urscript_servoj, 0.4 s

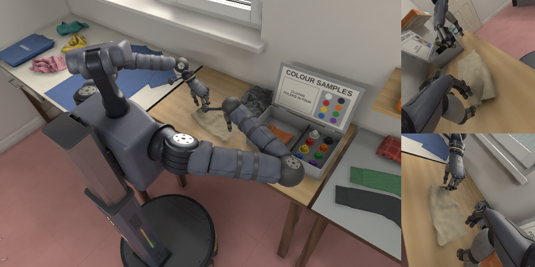R joints 64 60 -69 134 56 -69 41, 435 -152 103, 0 0 -100, 84 53 0, 59, tips 15 10 124, 24 84 125, 6 84 126, -10 40 66, -21 39 60. L joints 82 39 -97 91 113 -52 -51, 509 81 35, -3 -1 -100, 3 100 -1, 22, tips 15 -30 124, 24 -67 125, 6 -67 125, -10 -40 65, -21 -39 59. Torso joints 597. Base. Camera -259 -649 1006, 47 47 -75, 61 -79 -11
servoj([1.1085, 1.0556, -1.2013, 2.3398, 0.9721, -1.1961, 0.7190]) # right
rq_move(97) # right
set_thumb([0.015, 0.010, 0.124]) # right
set_index([0.024, 0.084, 0.125]) # right
set_middle([0.006, 0.084, 0.126]) # right
set_ring([-0.010, 0.040, 0.066]) # right
set_little([-0.021, 0.039, 0.060]) # right
servoj([1.4269, 0.6817, -1.6945, 1.5923, 1.9795, -0.9020, -0.8988]) # left
rq_move(196) # left
set_thumb([0.015, -0.030, 0.124]) # left
set_index([0.024, -0.067, 0.125]) # left
set_middle([0.006, -0.067, 0.125]) # left
set_ring([-0.010, -0.040, 0.065]) # left
set_little([-0.021, -0.039, 0.059]) # left
set_torso([0.597])
set_base([0.000, 0.000, 0.0000])

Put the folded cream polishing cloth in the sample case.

servoj([1.1075, 1.0574, -1.2010, 2.3380, 0.9742, -1.1910, 0.7138]) # right
rq_move(96) # right
set_thumb([0.015, 0.009, 0.124]) # right
set_middle([0.006, 0.084, 0.125]) # right
set_ring([-0.010, 0.040, 0.067]) # right
servoj([1.3903, 0.6741, -1.6958, 1.5716, 1.9661, -0.8828, -0.9216]) # left
rq_move(185) # left
set_thumb([0.015, -0.026, 0.124]) # left
set_index([0.023, -0.067, 0.126]) # left
set_middle([0.006, -0.068, 0.126]) # left
set_ring([-0.010, -0.040, 0.066]) # left
set_little([-0.021, -0.039, 0.060]) # left
set_base([0.000, 0.000, 0.0003])
